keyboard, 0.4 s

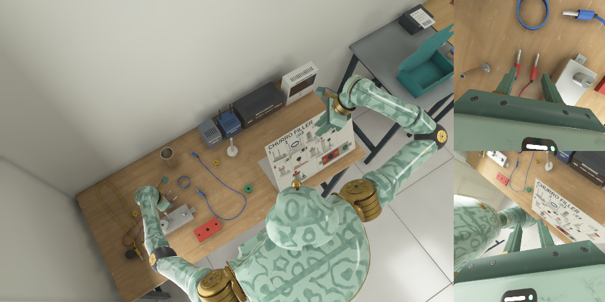R 256 1145 547, -40 90 -15, 14 22 96, 32. L -349 1589 421, 16 97 17, 71 0 -70, 52. Base. Camera 1624, -5 92 38, 100 5 0

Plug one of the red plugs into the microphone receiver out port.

L> a1 f9 s3
